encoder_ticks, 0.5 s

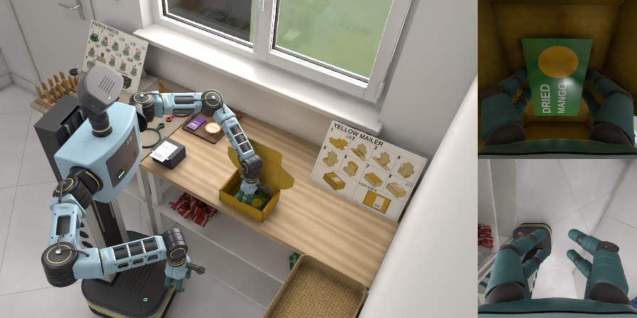R joints 111 65 -113 108 -83 84 -50, 455 -295 201, 0 0 -100, 1 -100 0, 32, tips 19 -24 131, 19 24 131, -19 23 131, -19 -24 131. L joints 85 39 -114 77 -87 62 -66, 529 245 17, 0 0 -100, -23 -97 0, 85, tips 19 50 131, 19 -51 131, -19 -51 131, -19 50 131. Torso joints 681. Base. Camera 820 -883 1492, -20 66 -72, 95 32 3
3315,2784,765,3276,1109,3003,1482,32,19,-24,131,19,24,131,-19,23,131,-19,-24,131,3015,2496,749,2924,1053,2757,1302,85,19,50,131,19,-51,131,-19,-51,131,-19,50,131,681,0,0,2048

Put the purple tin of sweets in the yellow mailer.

3315,2785,765,3276,1109,3003,1483,32,19,-24,131,19,24,131,-19,24,131,-19,-24,132,3136,2592,777,3099,1061,2869,1365,85,19,50,131,19,-50,131,-19,-51,131,-19,50,131,681,0,0,2048
